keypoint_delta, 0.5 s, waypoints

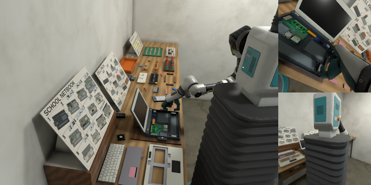R 227 766 1110, 5 100 -1, -99 5 13, 21, tips 17 21 108, 17 72 108, 7 43 74, -10 40 66, -21 39 59. Base. Camera 810, 2 50 87, 100 -3 0

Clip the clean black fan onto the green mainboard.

R499480500496500501505500500t500500499i500500500m500500500r500500499l500500500 B500500500
